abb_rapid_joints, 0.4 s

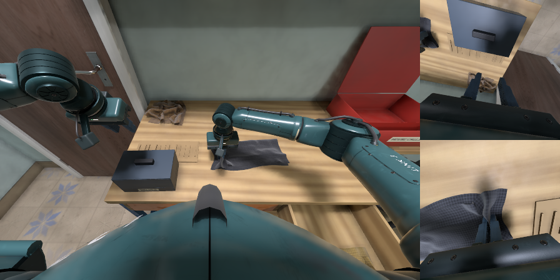R joints 69 19 -88 86 71 -84 64, 461 -45 796, -1 0 -100, -6 100 0, 4. L joints 99 68 -91 131 76 -83 64, 418 250 995, 40 0 -92, 0 100 0, 38. Torso joints 372. Base. Head 0 49. Camera 108 0 1297, 66 0 -75, 0 -100 0
T_ROB_R: MoveAbsJ [69.0,19.2,-87.6,85.9,70.8,-84.3,63.7], vmax, fine, tool0;
T_ROB_R: g_MoveTo 4.0;
T_ROB_L: MoveAbsJ [99.1,67.8,-91.4,131.1,76.3,-82.6,64.4], vmax, fine, tool0;
T_ROB_L: g_MoveTo 37.9;
Set_torso [372.1];
Set_base [0.0,0.0,0.0];
Set_head [-0.1,48.8];

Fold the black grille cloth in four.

T_ROB_R: MoveAbsJ [70.9,19.5,-86.0,87.7,72.4,-86.9,64.6], vmax, fine, tool0;
T_ROB_R: g_MoveTo 5.7;
Set_base [0.0,0.1,0.0];
